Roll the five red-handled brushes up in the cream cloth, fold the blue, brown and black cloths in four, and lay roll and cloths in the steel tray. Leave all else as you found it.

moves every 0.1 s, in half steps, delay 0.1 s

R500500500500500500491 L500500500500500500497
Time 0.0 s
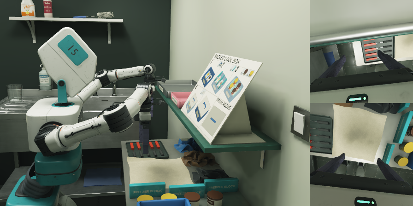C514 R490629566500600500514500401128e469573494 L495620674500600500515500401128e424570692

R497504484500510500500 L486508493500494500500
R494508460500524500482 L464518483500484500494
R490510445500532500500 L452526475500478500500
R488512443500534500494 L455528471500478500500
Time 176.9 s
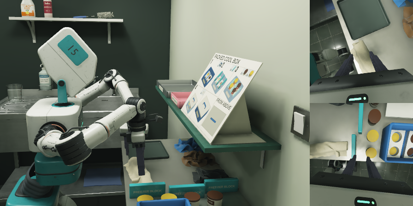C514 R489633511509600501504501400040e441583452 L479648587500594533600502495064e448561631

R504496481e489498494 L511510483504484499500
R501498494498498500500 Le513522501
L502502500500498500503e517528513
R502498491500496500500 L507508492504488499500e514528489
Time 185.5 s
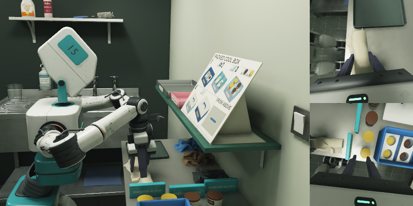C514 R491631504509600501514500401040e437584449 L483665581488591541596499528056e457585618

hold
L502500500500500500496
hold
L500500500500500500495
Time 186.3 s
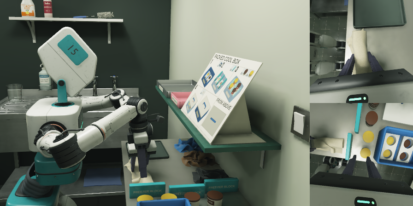C514 R491631504509600501514500401040e437584449 L483665581488591541596500528049e457585618

hold
hold
hold
hold
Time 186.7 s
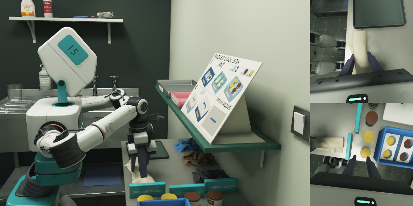C514 R491631504509600501514500401040e437584449 L483665581488591541596500528049e457585618

hold
hold
hold
hold
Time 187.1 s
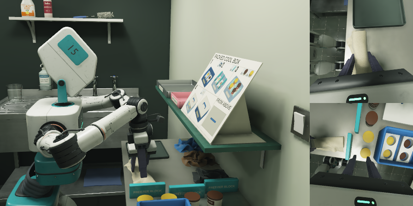C514 R491631504509600501514500401040e437584449 L483665581488591541596500529049e457585618

hold
hold
hold
hold
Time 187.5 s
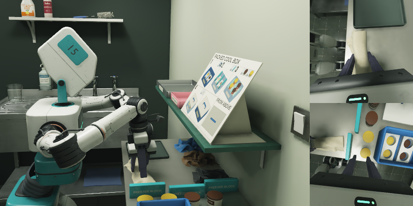C514 R491631504509600501514500401040e437584449 L483665581488591541596500528049e457585618

hold
hold
hold
hold
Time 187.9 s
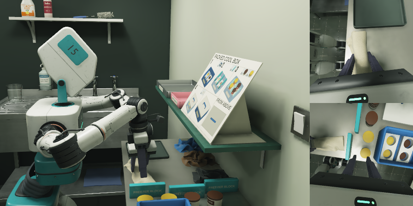C514 R491631504509600501514500401040e437584449 L483665581488591541596500529049e457585618

L500494500
L500486500
L502478502
L500474500500500500505
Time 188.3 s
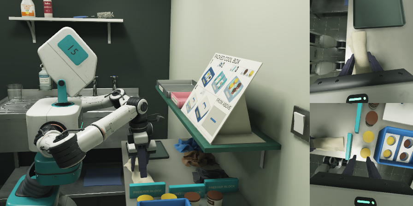C514 R491631504509600501514500401040e437584449 L483664581488591541596500528049e457584618

L500472500
L500470500
L500472500
L500476500
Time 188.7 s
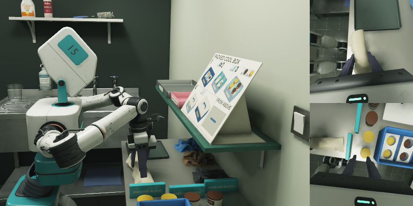C514 R491631504509600501514500401040e437584449 L483658581488591541596500528049e456581618

L500482500
L500488500
L500494500
hold
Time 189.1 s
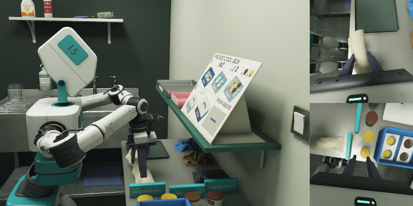C514 R491631504509600501514500401040e437584449 L483654581488591541596500528049e456579618

hold
hold
hold
hold
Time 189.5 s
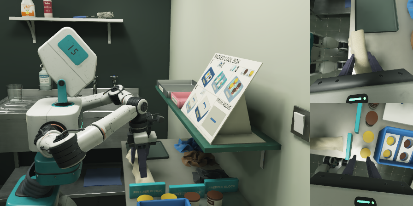C514 R491631504509600501514500401040e437584449 L483654581488591541596500528049e456579618

hold
hold
hold
hold
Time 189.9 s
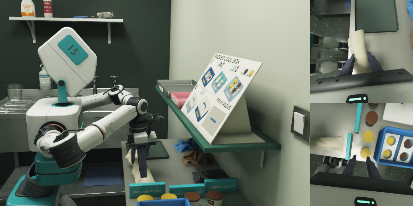C514 R491631504509600501514500401040e437584449 L483654581488591541596500528049e456579618

hold
hold
hold
hold
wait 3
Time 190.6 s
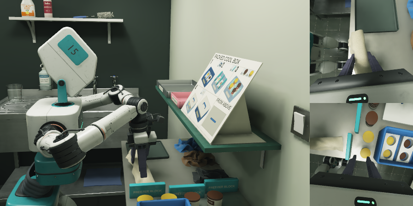C514 R491631504509600501514500401040e437584449 L483654581488591541596500528049e456579618

hold
hold
hold
hold
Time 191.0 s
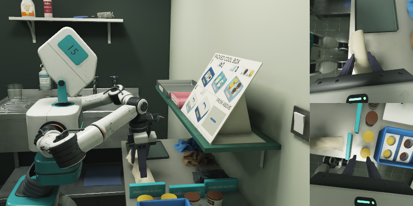C514 R491631504509600501514500401040e437584449 L483654581488591541596500528049e456579618

hold
hold
hold
hold
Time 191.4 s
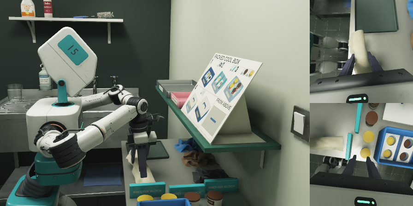C514 R491631504509600501514500401040e437584449 L483654581488591541596500528048e456579618

hold
hold
hold
hold
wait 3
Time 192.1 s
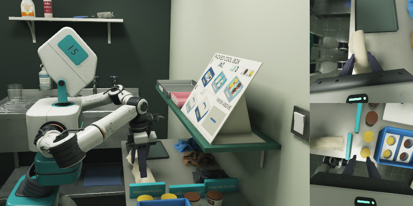C514 R491631504509600501514500401040e437584449 L483654581488591541596500528048e456579618

hold
hold
hold
hold
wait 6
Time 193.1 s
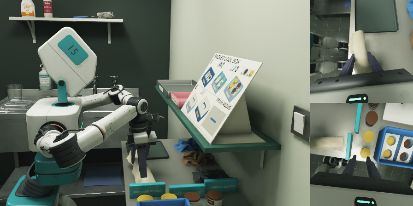C514 R491631504509600501514500401040e437584449 L483654581488591541596500528048e456579618

hold
hold
hold
hold
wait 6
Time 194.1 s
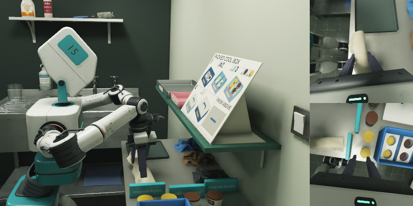C514 R491631504509600501514500401040e437584449 L483654581488591541596500528048e456579618

hold
hold
hold
hold
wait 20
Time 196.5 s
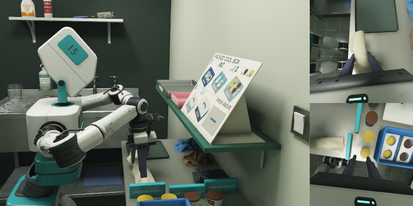C514 R491631504509600501514500401040e437584449 L483654581488591541596500528048e456579618

hold
hold
hold
hold
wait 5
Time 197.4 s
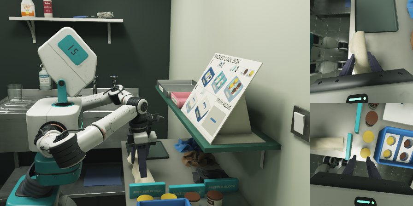C514 R491631504509600501514500401040e437584449 L483654581488591541596500528048e456579618

hold
hold
hold
hold
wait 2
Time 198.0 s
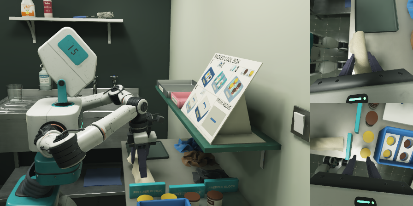C514 R491631504509600501514500401040e437584449 L483654581489591541596500528048e456579618

hold
hold
hold
hold
hold
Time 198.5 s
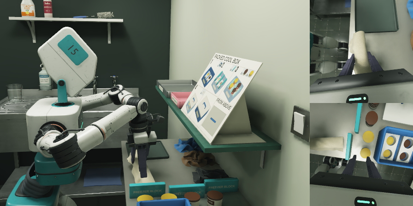C514 R491631504509600501514500401040e437584449 L483654581489591541596500528048e456579618

hold
hold
hold
hold
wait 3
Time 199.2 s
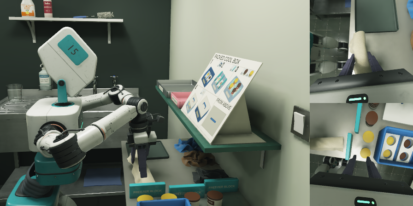C514 R491631504509600501514500401040e437584449 L483654581489591541596499528049e456579618

hold
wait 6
L500484508500500502492
L500470518
L499464523
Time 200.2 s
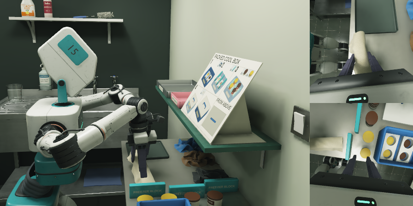C514 R491631504509600501514500401040e437584449 L483651582488590541596500528049e455578619

L498468519
L498480511
L501492504
hold
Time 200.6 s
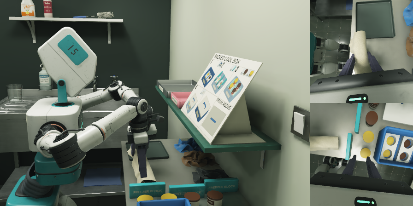C514 R491631504509600501514500401040e437584449 L483646585488590541596499529048e455574623

L500500500498502502500
hold
hold
hold
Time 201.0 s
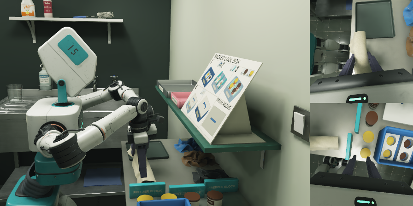C514 R491631504509600501514500401040e437584449 L483646586488591541596500529048e455574623

hold
R500494500 L500494498
R500484500e500486500 L500484498e498480498
R500470500e500470500 L500470500e498464498
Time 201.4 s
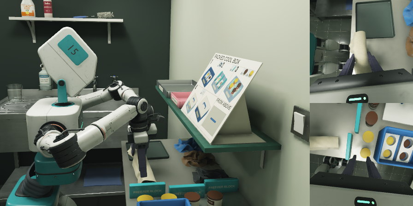C514 R491629504508600501514500401040e437583449 L483644585488591541596500528048e454573623

R500460500e500460500 L498458500e498456500
R500452500e500456500 L498450500e498456502
R500448500e500456502 L500446500e498454502
R500454500e500458500 L500454500e500458500
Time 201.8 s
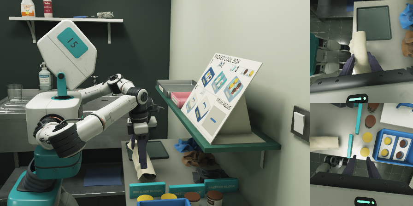C514 R491619504509600501514500401040e438574450 L483634585488591541596500528048e454563623

R500460500e500460500 L500460500e500460500
R500460500e500460500 L500460500e500462500
R500462500e500462500 L500462500e500462502
R500462500e500462498 L500462500e502462502
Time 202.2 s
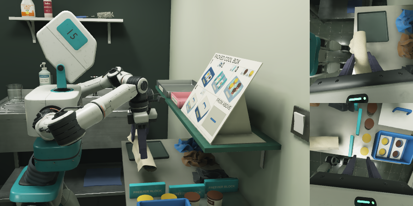C514 R491610504509600501514500401040e438565450 L483625585488591541596500528048e454554623

R500460500e500458498 L500458500e500460502
R500460500e498458498 L500458498e500460500
R500460500e498460500 L500460500e500460500
R500460500e500462500 L500460500e500460500
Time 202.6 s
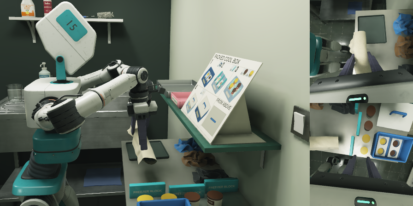C514 R491602504509600501514500401040e438558450 L483617585488591541596500528048e454547623

R500460500e500460500 L500460500e500460502
R500466500e498460498 L500464500e502462502
R500476500e497466496 L498476500e502468502
R500488500e498482498 L498488500e502482502
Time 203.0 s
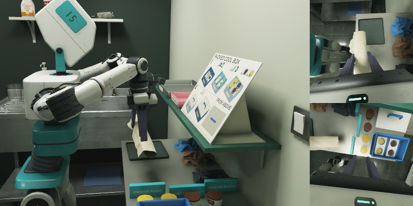C514 R491594504509600501514500401040e438549449 L483609585488591541596500528048e454539623

Le500496502
hold
hold
hold
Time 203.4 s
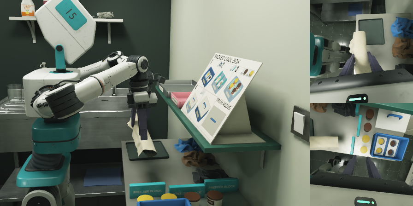C514 R491594504508600501514500401040e437547449 L483609586488591541596500528048e454536623

hold
hold
L499490515500502500500
L498482531500504500500
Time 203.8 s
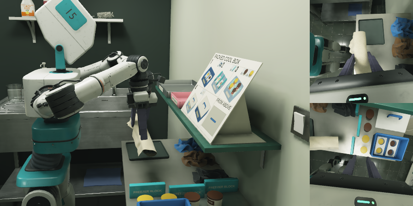C514 R491594504509600501514500401040e437547449 L483609586488591541596500528048e454536623

L497478544498504500500
L494476550500504500500
L495472556e483462546
L496470558500502500500e477456548
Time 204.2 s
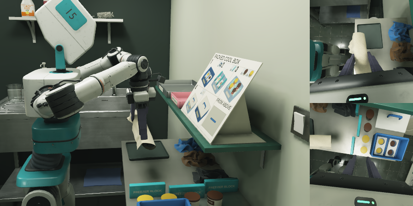C514 R491594504509600501514500401040e437547449 L482603597491591541597498526048e452529634

L495468562500504500500e477464556
L494468567500504500500
L496466568
L497466566500502500500
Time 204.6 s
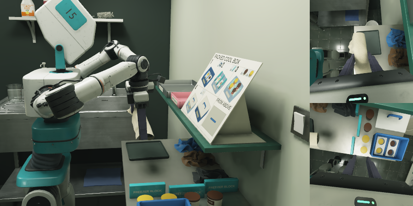C514 R491594504509600501514500401040e437547449 L481597610493591541597497524048e448524644

L497468566500504500500
L496468566500504500500e465472548
L497468564500504500500e459466537
L499468562502504500500e463476536
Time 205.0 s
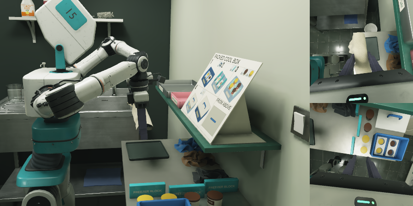C514 R491594504509600501514500401040e437547449 L480590624495591541597496522048e442519656

L500470559502504500500
L502470559
L504468560500504498500
L506468560502504498500
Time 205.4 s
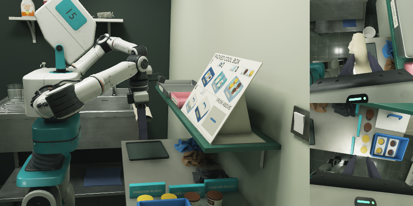C514 R491594504509600501514500401040e437547449 L480583637497591542598494520048e435516665

L509468562502504498500
R500500500 L511468561502504498500
L513468561
L515468560502504498500e474496524
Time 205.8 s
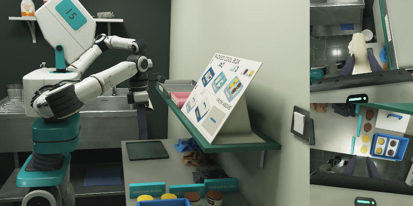C514 R491594504509600501514500401040e437547449 L482577651501590543598491518048e428516673

L516470558
L520472555502504498500
L521478551502506498500
L522480548
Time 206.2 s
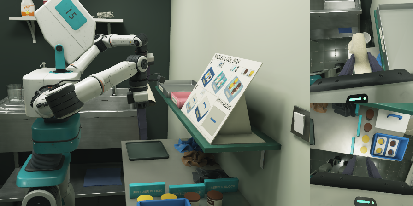C514 R491594504509600501514500401040e437547449 L487570665504590543598488515048e423516679

L526484544500504498500
L529490539502504498500
L536494535501504496500
L546496533501502496500
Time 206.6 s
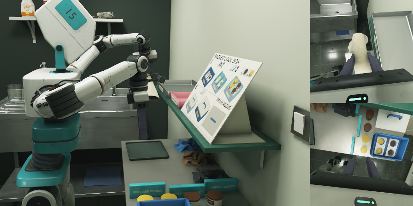C514 R491594505509600501514500401040e437547449 L492567673507590544598486513048e423518681

L558496535501500496500
L567498535501500494500
L572498534503502493500
L576496531503502493500
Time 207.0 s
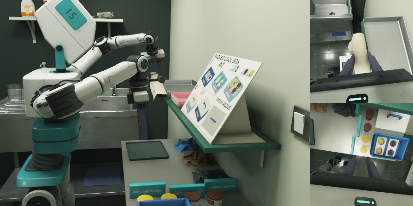C514 R491594504509600501514500401040e437547449 L505567681510589544598482513048e428520679

L578494529502498489500
L575496525501496487500
L559500518502500491497
L546500513503500493500
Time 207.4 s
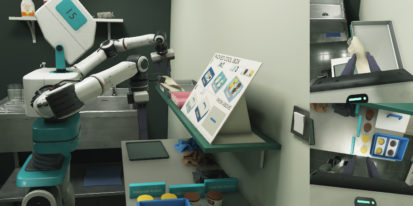C514 R491594504509600501514500401040e437547449 L520567687515588544597478512041e437524672

L534504507503500493500
L519506502
hold
hold
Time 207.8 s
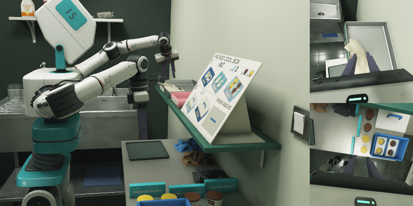C514 R491594504509600501514500401040e437547449 L526567688518587546596474512037e442526667

hold
L500500500
hold
hold
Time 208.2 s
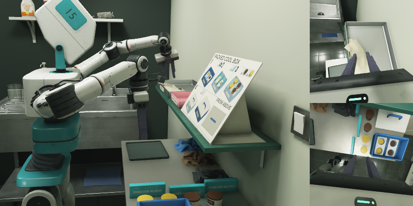C514 R491594504509600501514500401040e437547449 L526567688518587546596474512037e442526667

hold
hold
hold
hold
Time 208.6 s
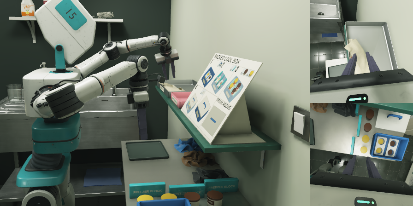C514 R491594504509600501514500401040e437547449 L526567688518587546596474512037e442526668

R504484509 L492492489498512502500
R506468519500500498500 L481482479499524504503
R508454527 L474472475498528502500
R508450529502500498500 L471470469496526503500
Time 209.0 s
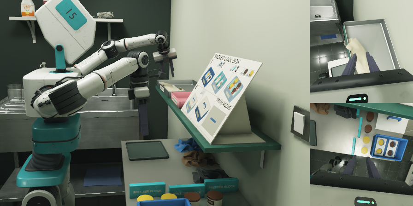C514 R492588508509600501514500401040e440543452 L523564684523588542597476498041e437523672

R512446530502500498500 L470470465497526505500
R513448532500500498503 L469472461499528504500
R511452534500500498500 L469478461497528505500
R510458537502500498500e514466530 L471484461497528507500
